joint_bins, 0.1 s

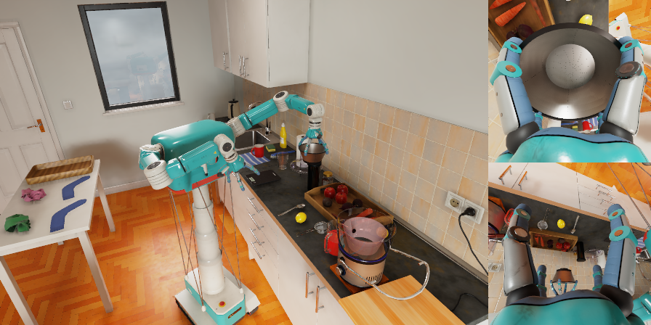R joints 90 39 -58 96 103 -80 -57, 435 -6 393, 0 43 -90, -70 65 31, 126, tips 0 -73 123, 72 0 123, 0 72 123, -72 0 123. L joints 112 80 -107 82 -64 89 -62, 481 447 399, -1 -1 -100, 17 -99 1, 126, tips 0 80 118, 79 0 118, 0 -81 118, -82 0 116. Torso joints 612. Base. Camera 1402 -768 1046, -71 56 -43, 64 76 -6

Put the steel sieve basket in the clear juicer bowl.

128 128 128 129 128 128 128 255 128 128 128 128 128 128 128 128 128 128 128 128 128 128 128 129 128 128 128 255 128 128 128 128 128 128 128 128 128 128 128 128 128 133 128 128
